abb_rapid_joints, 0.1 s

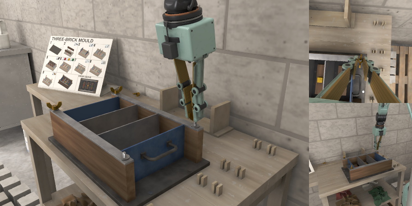R joints 18 31 116 7 21 -14, 731 -219 168, 21 -3 -98, -18 -98 -1, 17. Torso joints 159. Base. Camera 163 -610 448, 68 65 -35, 69 -73 -2
MoveAbsJ [18.4,31.0,116.4,6.7,20.9,-14.2], vmax, fine, tool0;
g_MoveTo 17.4;
Set_torso [158.6];
Set_base [0.0,0.0,0.0];

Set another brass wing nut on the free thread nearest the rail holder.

MoveAbsJ [18.3,31.0,116.4,6.2,20.8,-13.7], vmax, fine, tool0;
g_MoveTo 9.9;
Set_base [-0.1,0.0,0.0];
